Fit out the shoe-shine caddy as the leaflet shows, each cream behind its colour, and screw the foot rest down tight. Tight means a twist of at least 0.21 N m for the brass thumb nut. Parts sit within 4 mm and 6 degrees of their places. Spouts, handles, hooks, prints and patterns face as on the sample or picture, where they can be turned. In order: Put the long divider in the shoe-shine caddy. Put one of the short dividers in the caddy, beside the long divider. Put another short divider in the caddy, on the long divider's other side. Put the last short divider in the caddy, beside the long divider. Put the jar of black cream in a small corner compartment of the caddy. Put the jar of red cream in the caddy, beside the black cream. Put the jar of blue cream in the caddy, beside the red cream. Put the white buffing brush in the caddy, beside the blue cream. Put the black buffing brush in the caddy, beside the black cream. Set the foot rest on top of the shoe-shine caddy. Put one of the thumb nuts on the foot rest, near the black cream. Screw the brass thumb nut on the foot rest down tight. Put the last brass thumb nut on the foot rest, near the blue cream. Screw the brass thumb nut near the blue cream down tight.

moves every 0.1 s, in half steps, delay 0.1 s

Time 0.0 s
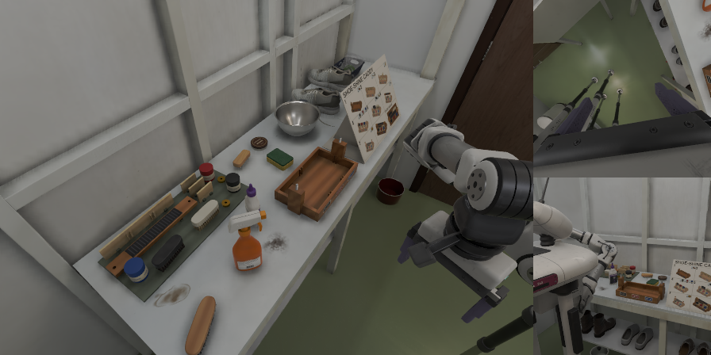C545 R565621303499600498445501584110e588606381

hold
R500496500
R500484500e500484500
R500468500e500468500
R502454499e500456500
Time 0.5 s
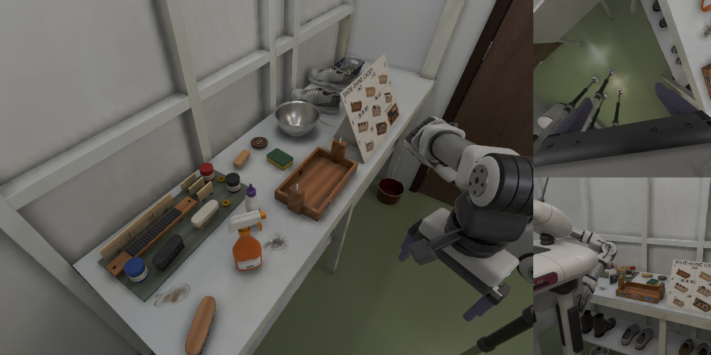C545 R565620303499600498445501584110e589605381

R500446500e501450497
R500448500e501450497
R500454500e500454500
R500458500e500456500
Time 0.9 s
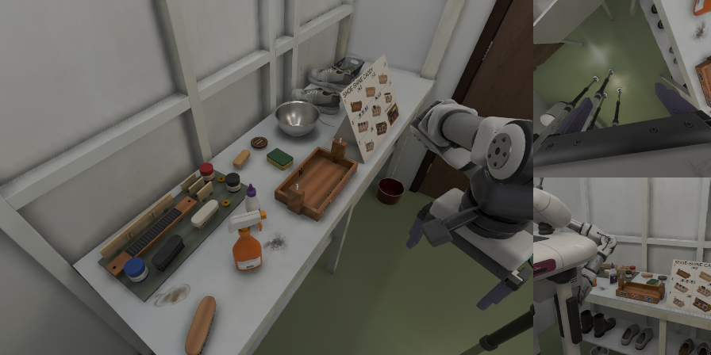C545 R565608303499600498445501584110e589595381

R500458500e500456500
R500456500e500456500
R500460500e500458500
R500470500e498466504
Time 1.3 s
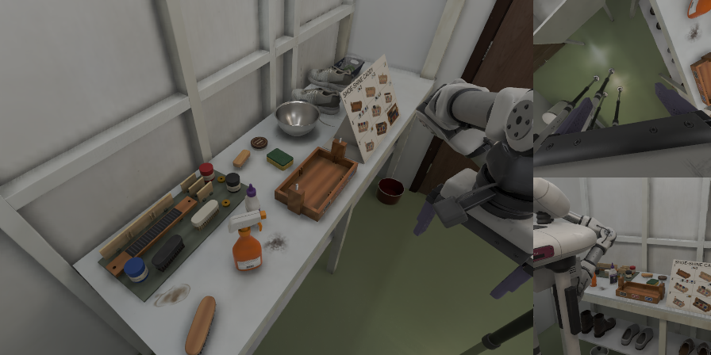C545 R565598303499600498445501584110e589585381

R500486500e498480504
hold
hold
hold
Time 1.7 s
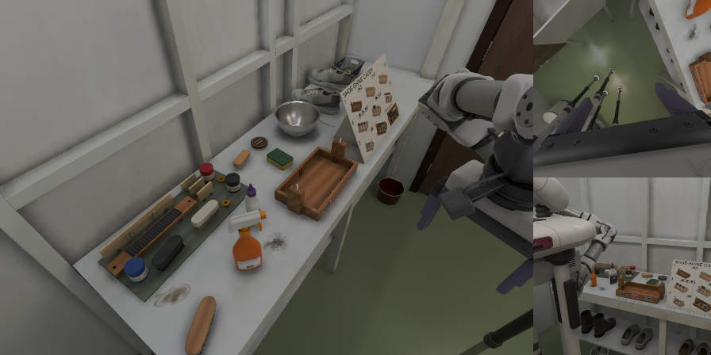C545 R565596303499600499445501584110e588581381

R500498500
hold
B501502500
B504506500
B508511500
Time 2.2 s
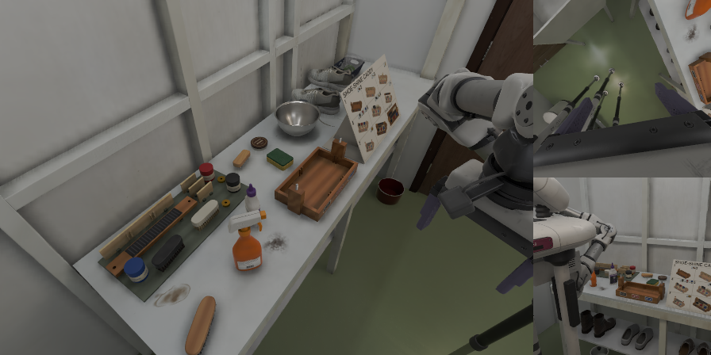C545 R565595303499600498445501584110e588581381

B511516500
B514520500
B517525501
B520529501
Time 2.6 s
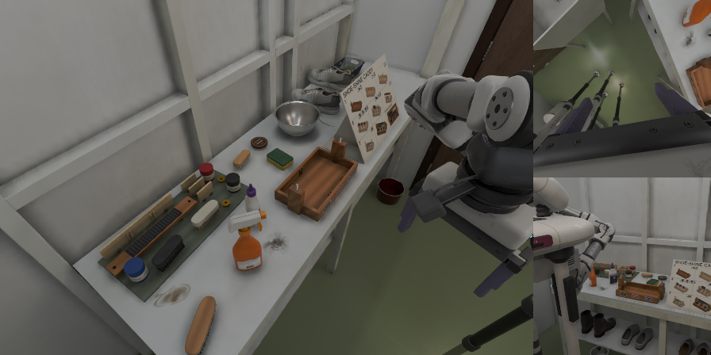C545 R556595302499600498445501584110e581581380

B523532500
B525535500
B526538501
B528541501
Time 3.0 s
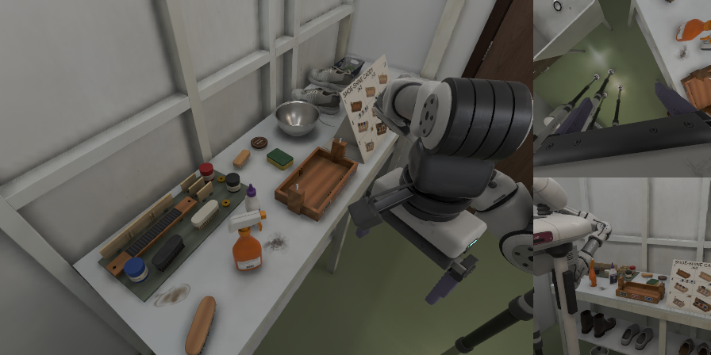C545 R538595300499600498445501583110e564581378

B529542500
B530543500
B530544501
B530544501
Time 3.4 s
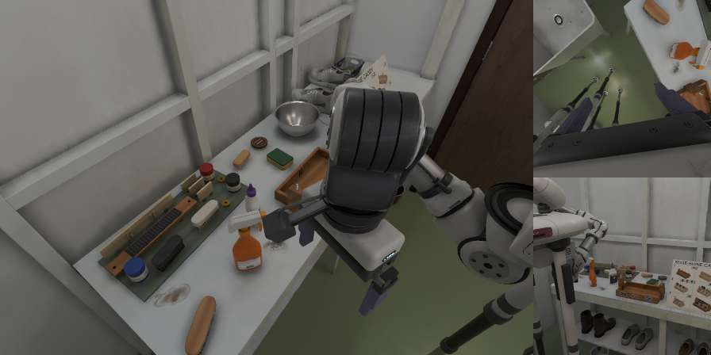C545 R516595297499600498445501583110e542581375

B530543501
B529542500
B528540500
B526538500
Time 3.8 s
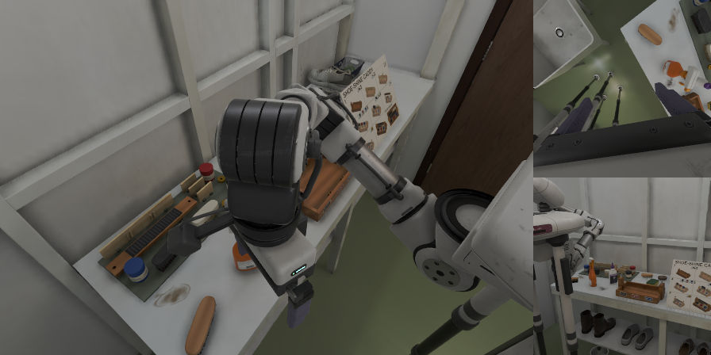C545 R494596293499600498445501583110e520581371

B524535501
B522532501
B520528500
B517524500
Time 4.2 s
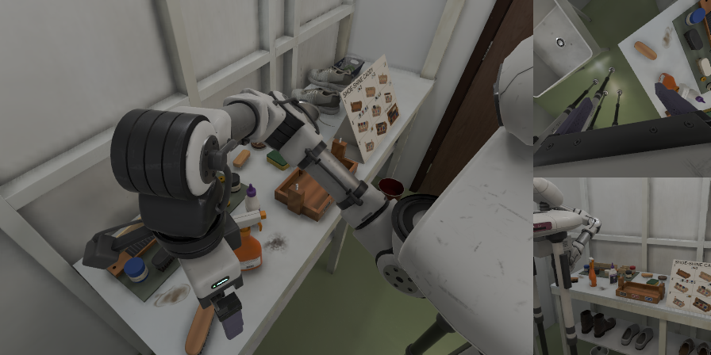C545 R476596290499600498444501583110e501581369

B514520500
B511515500
B507510500
B503505501
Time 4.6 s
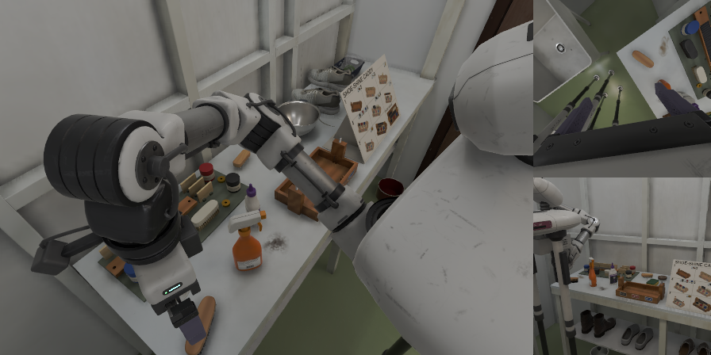C545 R466596289499600498444501583110e490581367

hold
hold
hold
hold
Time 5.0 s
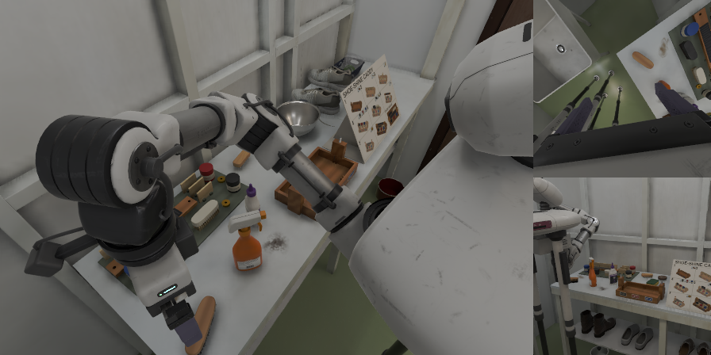C545 R466595289499600498444501583110e489581367

hold
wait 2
E491507
E468525
E438549
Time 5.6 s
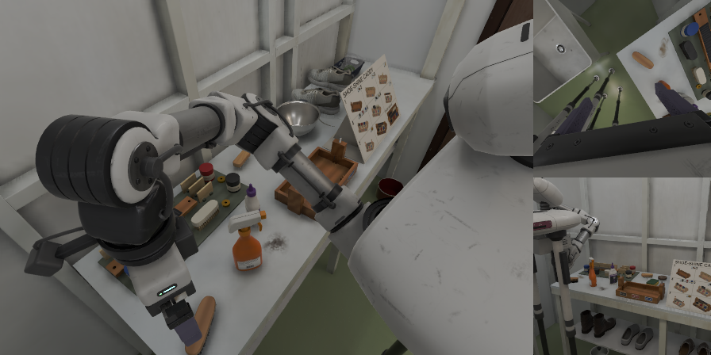C545 R466595289499600498444501583110e489581367

E417566
E416567
E438550
hold
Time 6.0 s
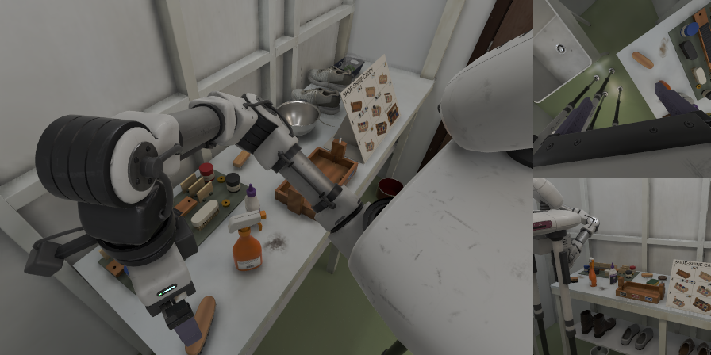C545 R466595289499600498444501583110e489581367

hold
hold
hold
hold
hold
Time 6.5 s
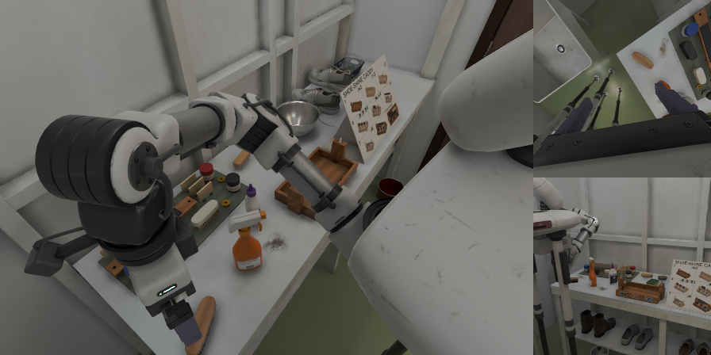C545 R466595289499600498444501583110e489581367

hold
R497500501
R493504500498498496500
R483508501495494492500e499504502
R470514502493492488500e502502504
R458518506489490484500e501504506
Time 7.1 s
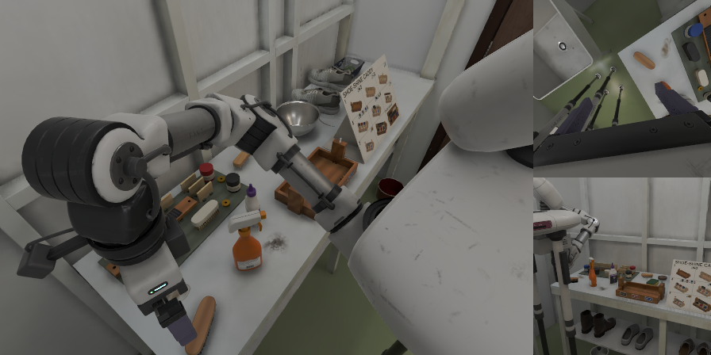C545 R463597289503600496442505581110e488581367

R447526511486488481500e500508507
R435532515481486481500e498510506
R423540524476486482500e499514509
R412546534471488486500e501514513
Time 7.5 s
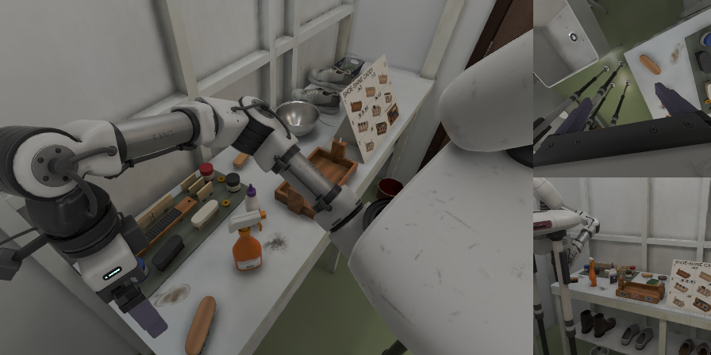C545 R451602291518597486437523574110e488583368

R403554547468490491500e500518514
R395560563467492496500e501516513
R391568580467496503500e503516514
R391572599471498512500e505518518
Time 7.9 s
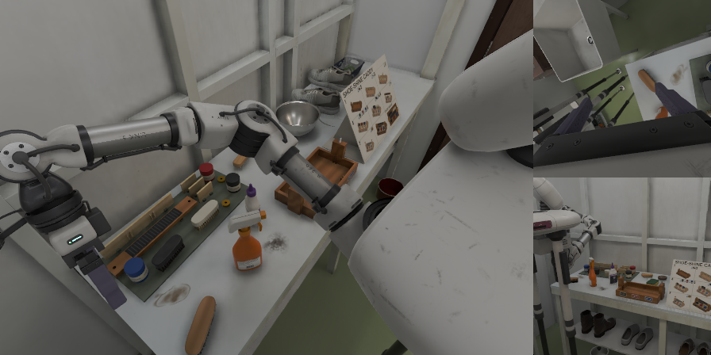C545 R429614303526590465434543561110e488586370

R395576618474500519500e505520518
R403576635479502525500e507518519
R414574649486504529500e508518517
R426570659493504533500e510518518
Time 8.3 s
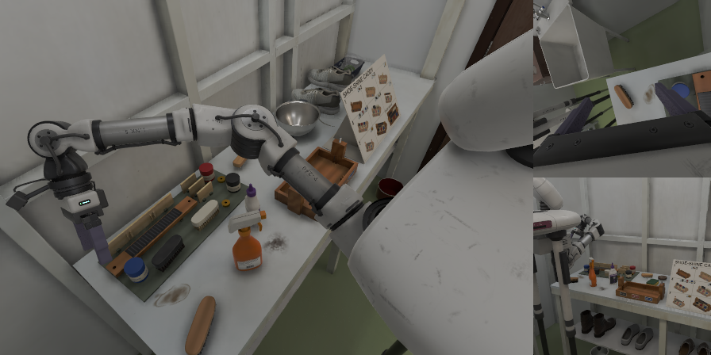C545 R410628325516585450429545554110e488591374

R442564665502504534500e510516518
R457554663509504534500e510512518
R470544654513502532500e510510514
R481534645515500529500e510510511
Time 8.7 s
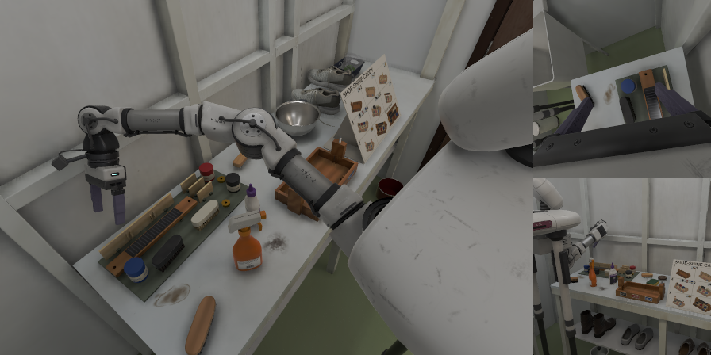C545 R396643364492586450421525555110e490595377

R490524627517500525500e510506514
R497518605516500520500e510504511
R500510581515500514500e505502508
R500506555511500509500e504502505
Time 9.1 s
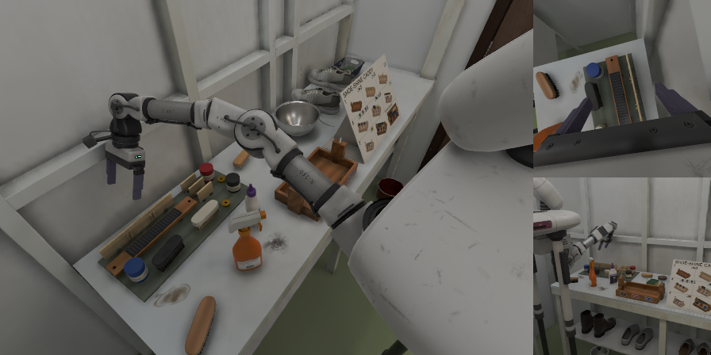C545 R394647389477588459418505557110e491597380

R500502529
R501502513502500501500
hold
R500500507
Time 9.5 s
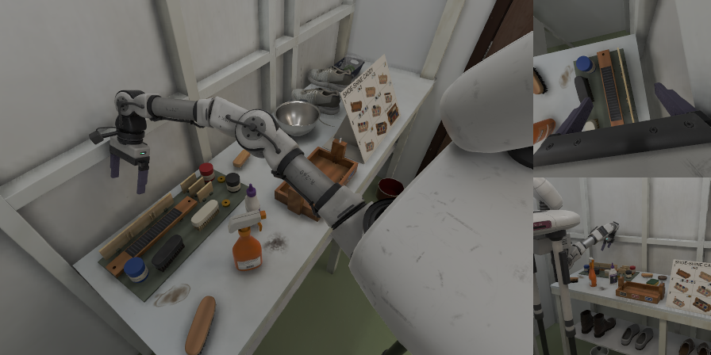C545 R394648394474589463417500556108e492597380

hold
R500504507498502499460
R500520507498502499460
R502542508497502498460e501530513
R501568506
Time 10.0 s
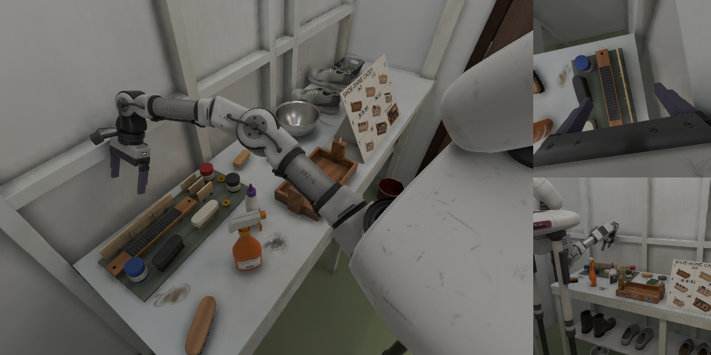C545 R394649394473590465417498556108e493596381

R500580500497500498460
R501578498500500500460
R503574499500502500460
R500558500500502500474
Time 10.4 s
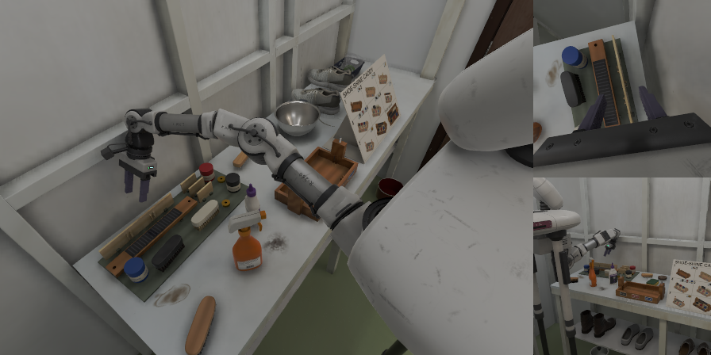C545 R394665396475589462418500557050e492605384

R500540500500500500500
R500524500
R500514500
hold
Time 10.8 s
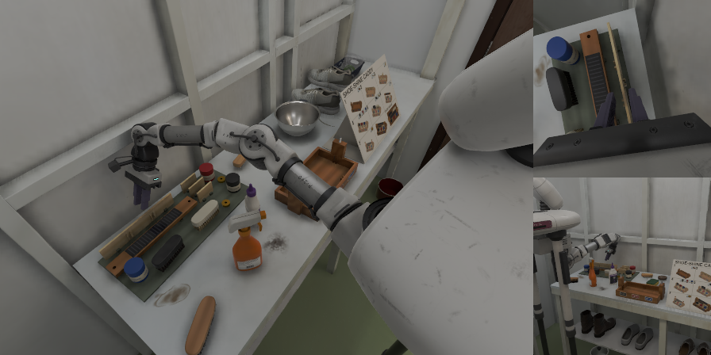C545 R394674396475589462418501557024e492610385

hold
hold
hold
hold
R499518494501498503500
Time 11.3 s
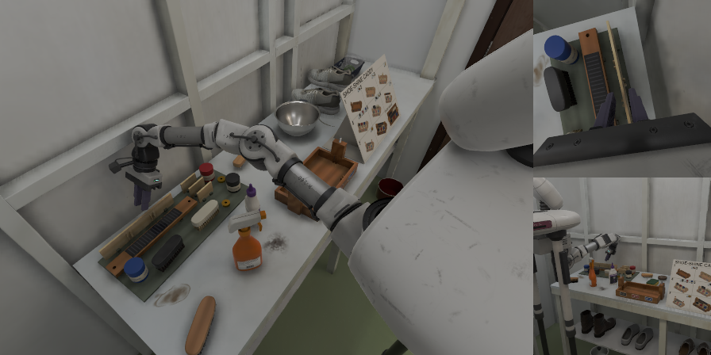C545 R394675396474589462418501557024e492610385

R497534491502498504500
R497542491
R497540493502500501500
R499536497
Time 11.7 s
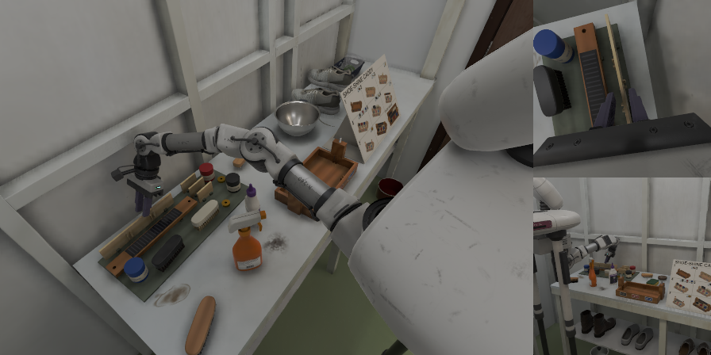C545 R393682394473589463417499556024e493613386

R501530498
R500518500
R500506500
hold
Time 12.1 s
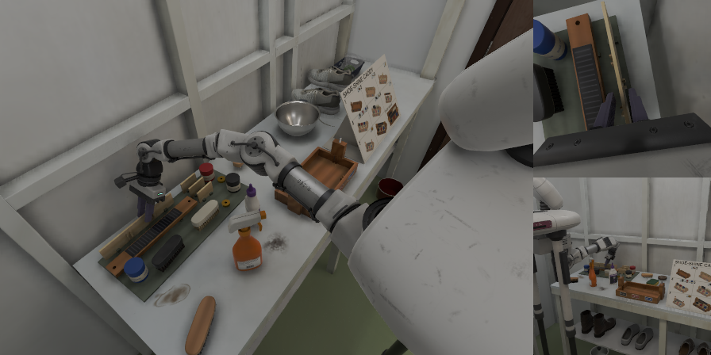C545 R393687394473589463417498556024e493616386

R500500500500500500476
hold
R500500500
hold
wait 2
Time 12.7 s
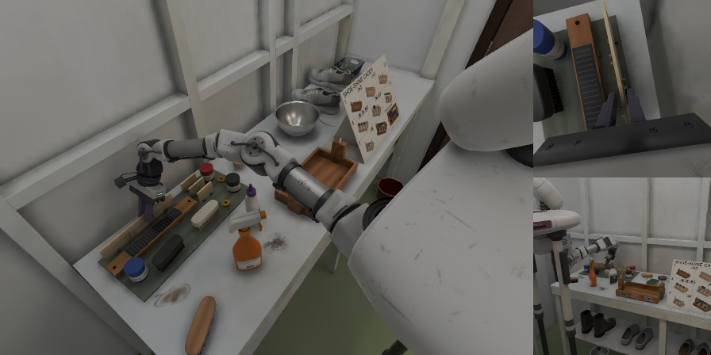C545 R393687394473589463417498556019e493616386

hold
hold
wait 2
R500482500
R500462500e502472497
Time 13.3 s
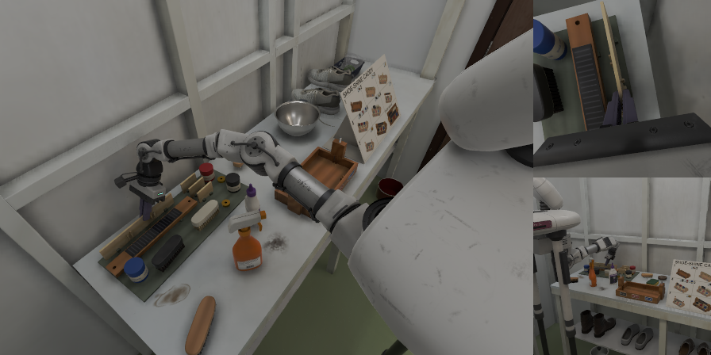C545 R393687394473589463417498556005e493616386

R503436502
R509420504500498500500
R525412509500496500500
R542412515500496500500
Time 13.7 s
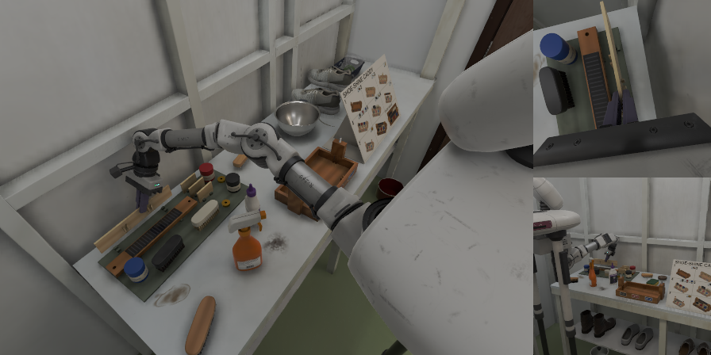C545 R394675394473589463417498556005e494608386

R561418520500496500500
R575428524499494502500
R584440528497494501500e582460531
R589450531498494499500e585478534
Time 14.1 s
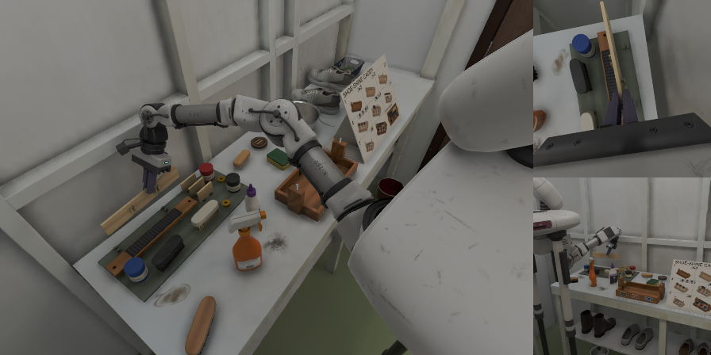C545 R404660397474589463416497554005e507596391

R594460532e590494537
R596464531498494499500e594500532
R598468532500494500500e590508530
R597474534500494500500
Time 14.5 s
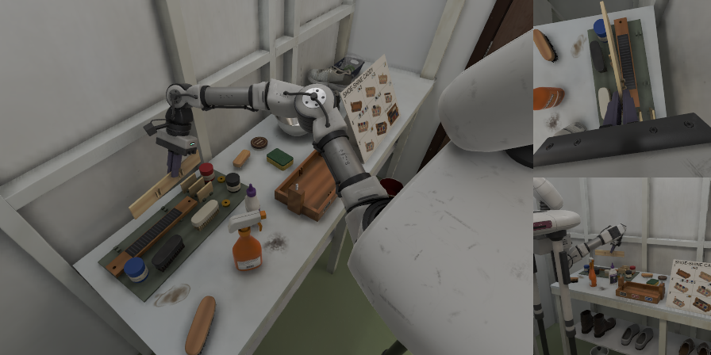C545 R426649405476589462414498550005e527592398

R599478535498494499500e587510516
R600480533498494499500e585512512
R602484534500494500500
R602486534500494500500
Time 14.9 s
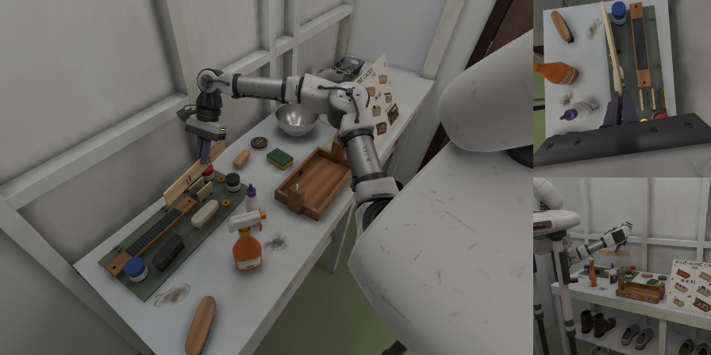C545 R445644411477589461412498547005e546594402

R600486533498494499500
R600488533498494499500
R602490534500494500500
R603492533500494500500e566494486
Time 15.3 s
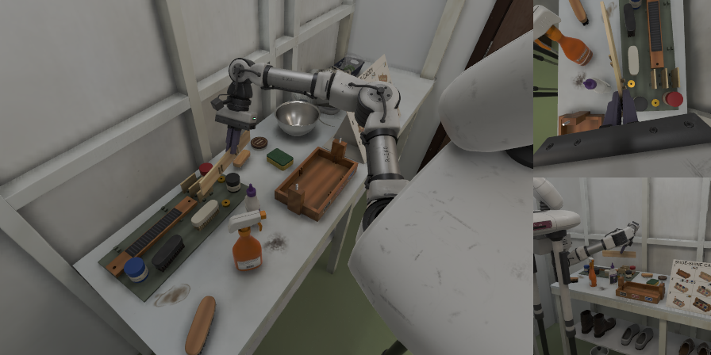C545 R469641420479589460410498543005e562594401

R603494533500494500500e563496483
R602498534500494500500e557500485
R602502534498494499500
R602506534498494499500
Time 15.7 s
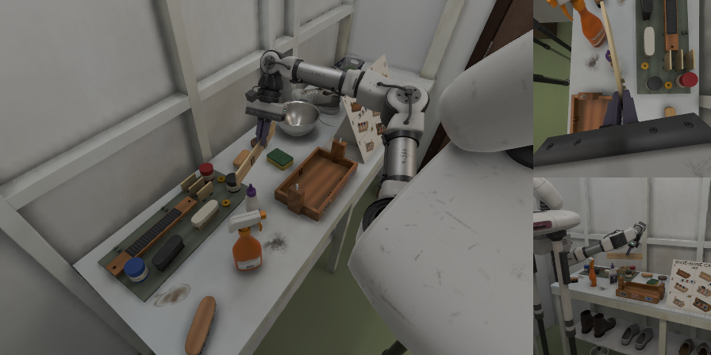C545 R491640427480589459408497539005e576593398

R600512533500494500500
R600516533501494498500
R598524532501494498500e540506483
R595534533500496500500e535502482
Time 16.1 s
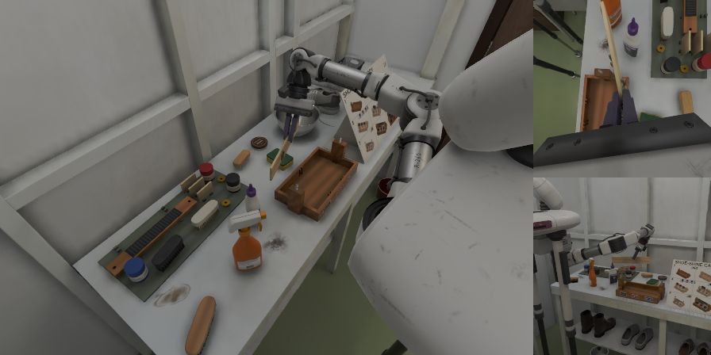C545 R513642434483589458406498535005e587596394

R590544530500496500500e533512486
R581556526500496500500e529524492
R567568522500496500500e525538497
R553576517501496498500e519540500
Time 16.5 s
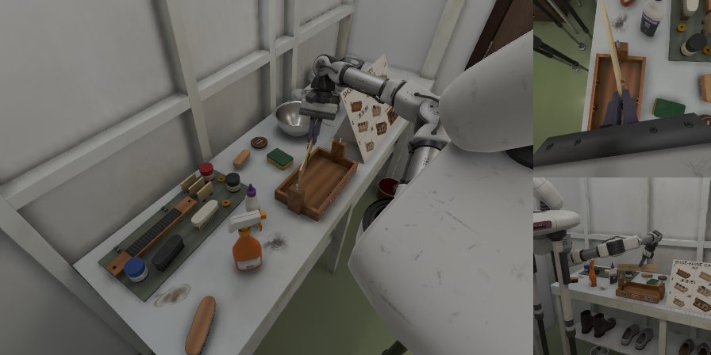C545 R530650440484589458405498532005e595599391

R536580511501496498500e512538503
R520576506
R508562503500498500500
R502544501
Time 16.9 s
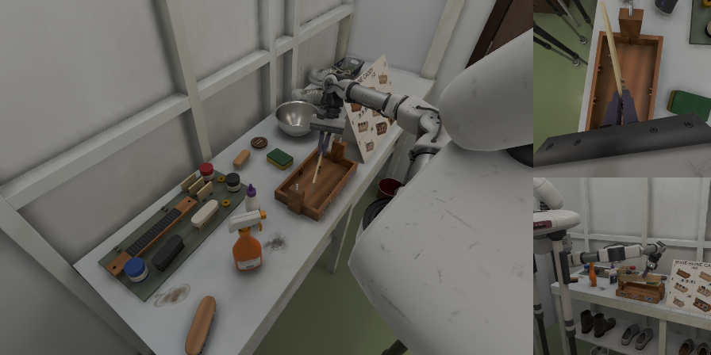C545 R541668444485589457404498529005e598608392

R500526500
R500516500
hold
R500502500
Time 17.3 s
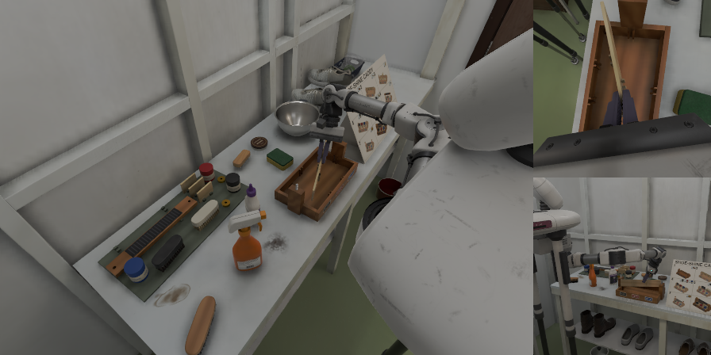C545 R541674444486589457404498528005e598612393

hold
hold
hold
R502500501500508500500
R503502499500518500500
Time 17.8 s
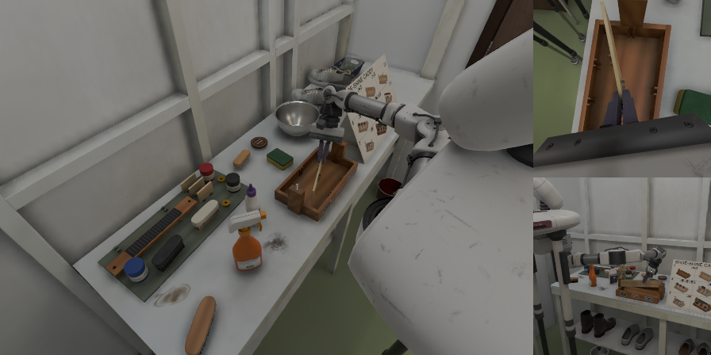C545 R541675444486589457404498528005e598612393

R504502498500526500500
R504502498498528499500
R503502499498524499500
R503502499500518500500
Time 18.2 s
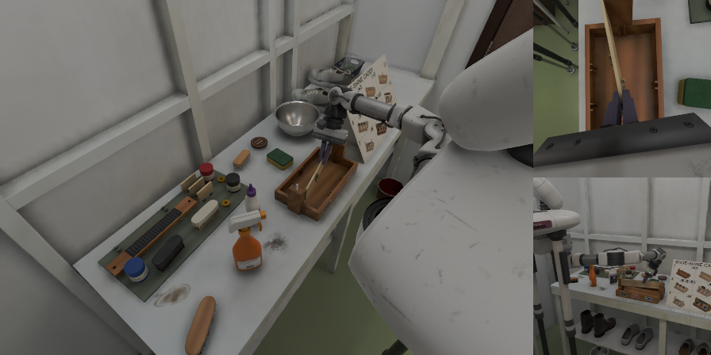C545 R542676444478589460411499546005e601612390

R503504499500516500500
R504504498500516500500
R501504498500514500500
R501502498500512500500
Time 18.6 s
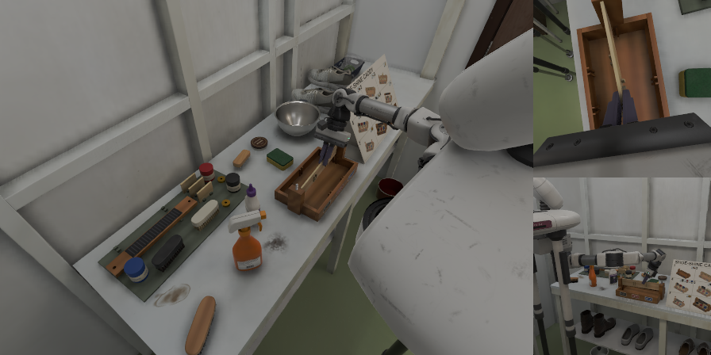C545 R543677443474589463418499557005e604612388

hold
hold
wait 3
R500502500
R500508500
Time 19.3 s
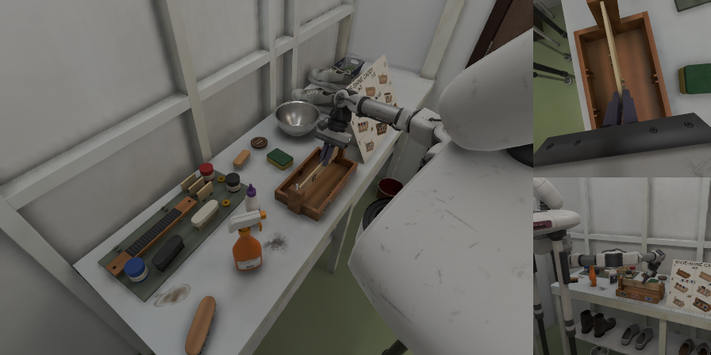C545 R543677443472589464420499560005e606612387

R500512500
R500512500
R500510500
R500510500
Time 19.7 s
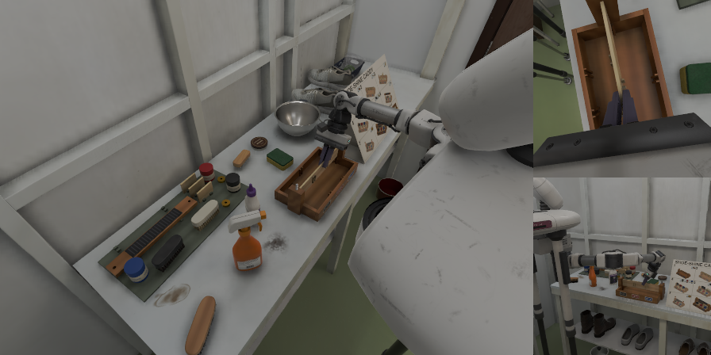C545 R543679443472589464420499560005e606613387

R500512500
R500512500
R500512500e495498504
R500510500e495496504
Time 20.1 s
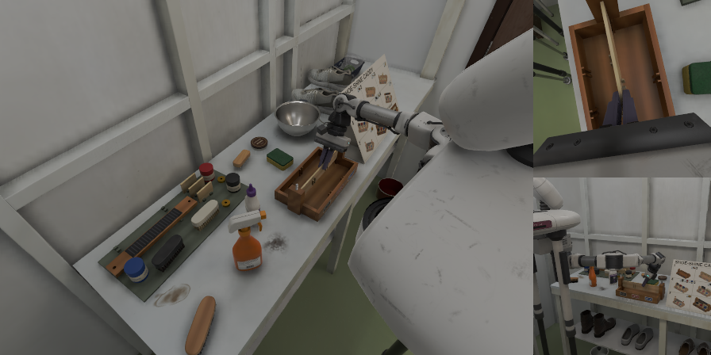C545 R543681443472589464420499560005e606614387

R500510500e499504502
R500510500
R500512500
R500512500
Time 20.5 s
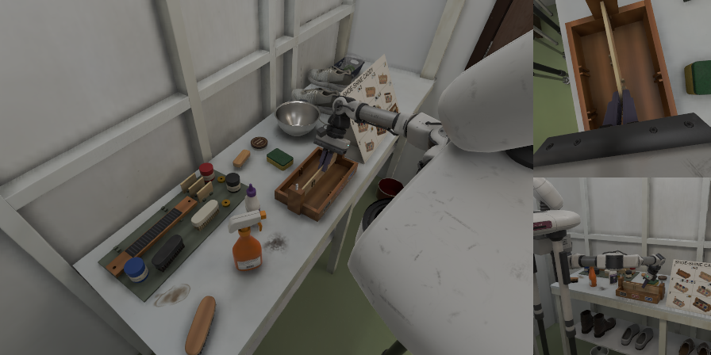C545 R543684443472589464420499560005e605615388

R500510500
R500510500
R500510500
R500510500
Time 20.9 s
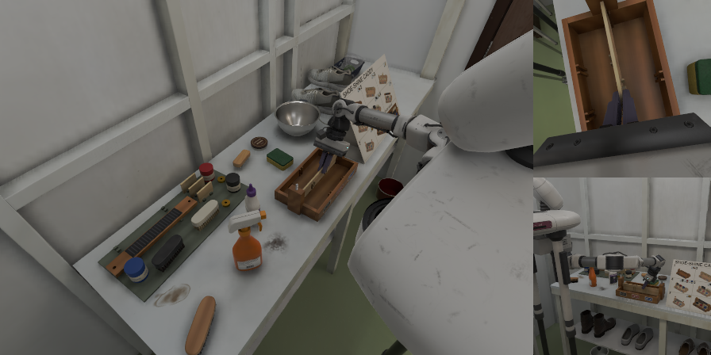C545 R543686443472589464420499560005e605616388

hold
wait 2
R500500500500500500511
hold
hold
